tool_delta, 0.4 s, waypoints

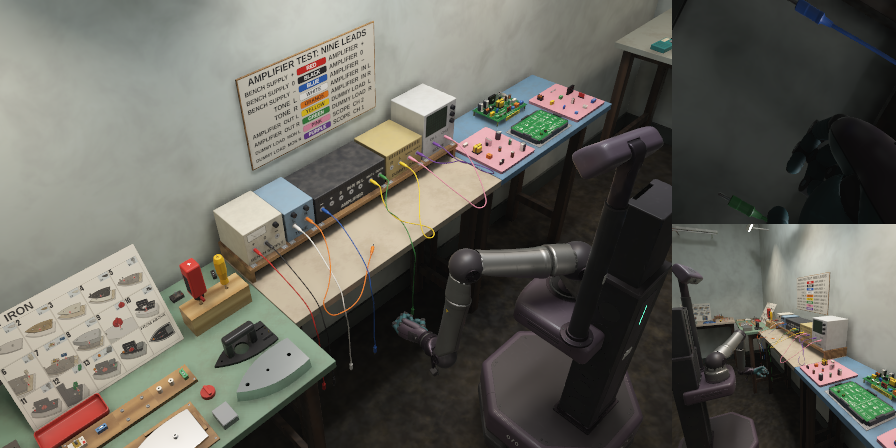R 156 1624 1370, 12 22 97, -99 1 12, 18, tips 17 24 107, 17 70 107, 6 43 74, -10 41 66, -21 39 59. Base. Camera 2113, -4 65 76, 100 6 0

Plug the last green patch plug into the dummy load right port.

R502487531485501495501t500500500i500500500m500500500r500500500l500500500 B500500500
